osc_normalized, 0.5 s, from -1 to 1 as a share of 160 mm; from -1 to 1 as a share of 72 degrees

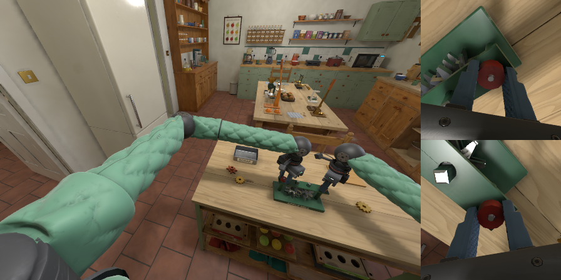R 714 -360 917, 0 0 -100, 85 -52 0, 28. L 710 -184 916, 0 0 -100, 75 66 0, 28. Base. Camera 148 22 1500, 77 25 -58, 31 -95 -1

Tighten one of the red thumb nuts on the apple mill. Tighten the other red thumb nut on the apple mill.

[0.000, 0.000, -0.006, 0.001, 0.000, -0.001, 0.22, 0.000, 0.000, 0.000, 0.004, 0.000, -0.002, 0.22, 0.000, 0.000, 0.000]
